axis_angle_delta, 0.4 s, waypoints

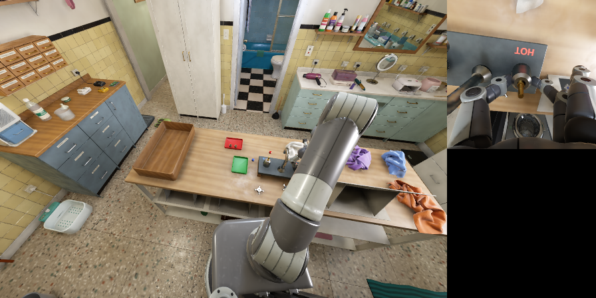R 510 -370 113, 0 1 -100, -18 -98 -1, 34, tips 0 -30 176, 30 106 171, 0 28 177, -30 99 175. Base. Camera 15 152 924, 63 -4 -77, -7 -100 0

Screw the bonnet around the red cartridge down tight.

position: 0.3 0.0 0.0; rotation: -0.03 0.00 -1.00 13.5; gripper: 1.9; thumb: 0.0 1.9 -0.7; index: 0.0 0.2 -0.1; middle: 0.0 -2.7 -1.0; ring: 0.0 -0.4 0.1
base: 0.0 0.0 0.0
